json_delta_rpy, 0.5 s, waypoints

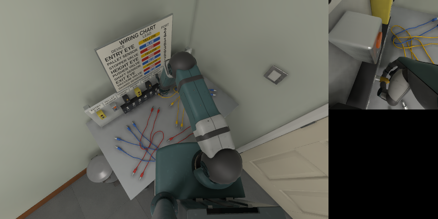R 615 210 45, 10 66 -75, 33 -73 -60, 1, tips 14 35 105, 20 58 107, 6 45 62. Camera 3 170 942, 47 -1 -88, -2 -100 0

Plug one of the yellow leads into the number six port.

{"arm": {"position": {"x": 1.5, "y": 1.0, "z": 1.2}, "rotation": {"roll": 0.0, "pitch": -0.1, "yaw": 0.0}, "grip": 0.15, "thumb": {"thumb_x": 0.7, "thumb_y": -10.1, "thumb_z": 1.3}, "index": {"index_x": -3.0, "index_y": 9.7, "index_z": -0.3}, "middle": {"middle_x": 0.0, "middle_y": -1.0, "middle_z": 5.0}}}
